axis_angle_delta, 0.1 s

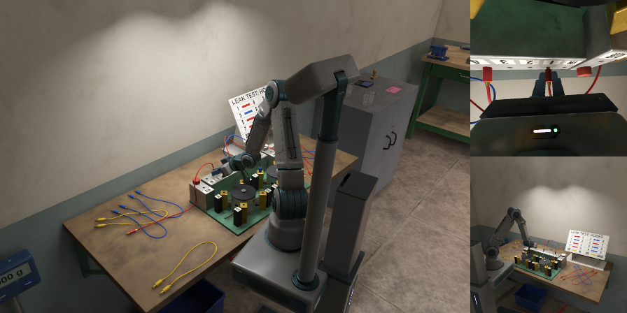R 515 -198 134, 81 2 -59, -4 100 -1, 12. Base. Camera -320 988 1094, 45 -73 -52, -85 -53 1

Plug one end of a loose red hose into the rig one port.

position: 0.1 0.0 -1.3; rotation: -0.10 0.99 -0.02 1.2; gripper: 0.1
base: 0.0 0.0 0.0
